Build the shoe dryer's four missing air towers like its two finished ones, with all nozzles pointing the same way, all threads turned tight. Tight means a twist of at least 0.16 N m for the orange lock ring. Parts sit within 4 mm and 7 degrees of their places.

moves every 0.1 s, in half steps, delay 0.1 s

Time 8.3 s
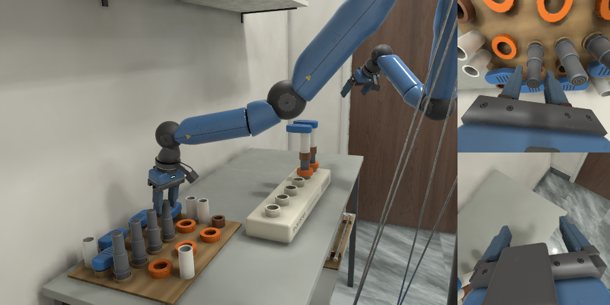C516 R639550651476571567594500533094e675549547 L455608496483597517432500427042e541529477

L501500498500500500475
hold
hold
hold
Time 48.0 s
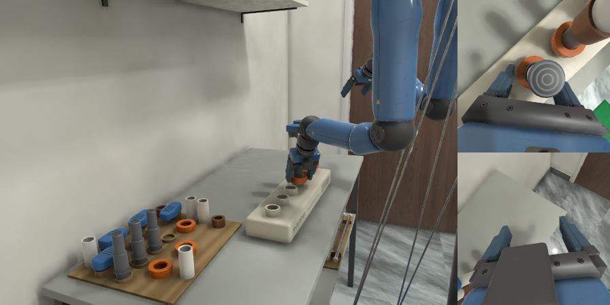C516 R639550651476571567594500533094e675549547 L564612560491589545598500519070e601549462

hold
hold
L500500500500516500500
L500500500500546500495
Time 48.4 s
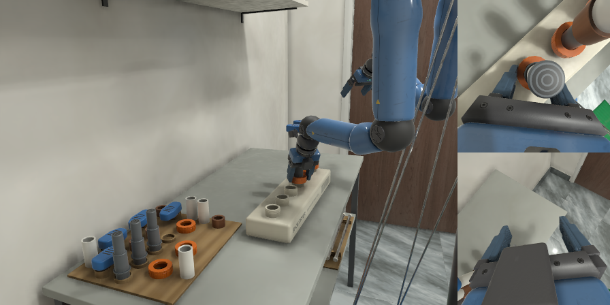C516 R639550651476571567594500533094e675549547 L564612561492589545598500518059e601549462

L498500499500570500500
L498500499500584500500
L497500501500594500500
L497500501500602500500
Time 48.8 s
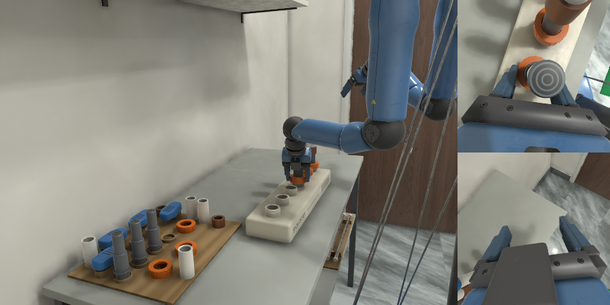C516 R639550651476571567594500533094e675549547 L563612561517589542593500463059e599549468

L499502502500608500500
L499502502500614500500
L499502502499616502500
L499502502499616502500
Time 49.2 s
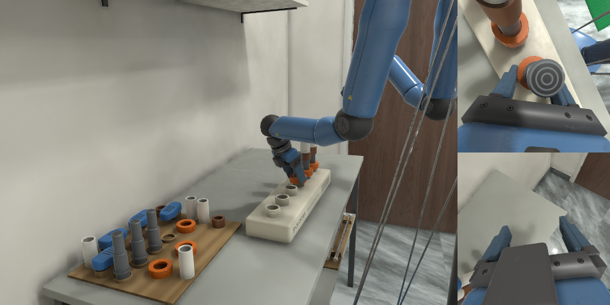C516 R639550651477571567594500533094e675549547 L563612561543589516535500406059e586547485

L501502503500616500500
L501500503500602500511
L500500500502558501500
L500500500
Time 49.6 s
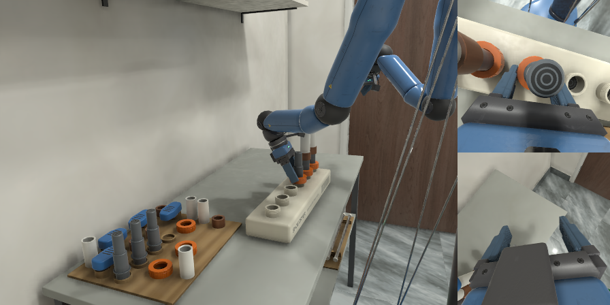C516 R639550651477571567594500533094e675549547 L563612561542589481459500409059e577540505

hold
hold
hold
L500500500500490500500
